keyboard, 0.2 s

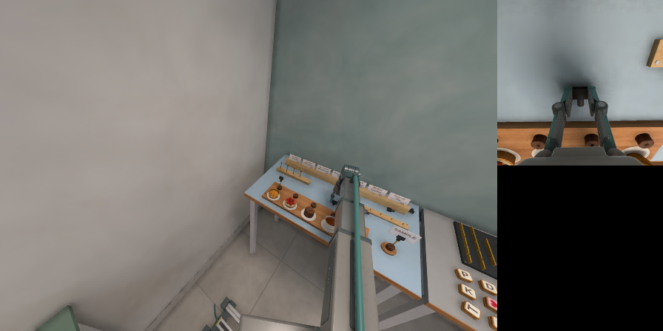R 515 777 642, 0 100 0, 80 0 -60, 25. Base. Camera 795, 0 62 78, 100 0 0

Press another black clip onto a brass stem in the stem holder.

> r10 w1 e1 x7
